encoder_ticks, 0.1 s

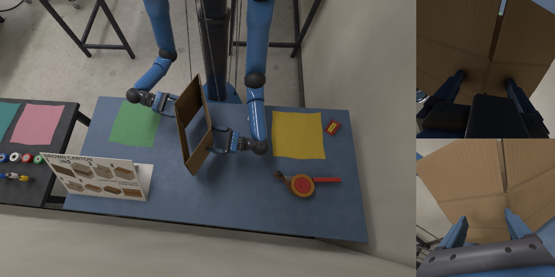R joints 16 -1 106 82 -103 108, 433 -90 209, 8 98 -18, 99 -10 -8, 78. L joints 10 25 61 90 -103 87, 563 84 198, -4 -100 2, 100 -4 -2, 94. Torso joints 701. Base. Camera 871 172 1067, -33 -11 -94, -16 99 -6
2225,2038,3256,2987,874,3278,78,2167,2331,2747,3075,877,3043,94,701,0,0,2048

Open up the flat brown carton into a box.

2221,2041,3252,2985,873,3277,79,2163,2329,2750,3076,880,3044,94,702,0,8,2041
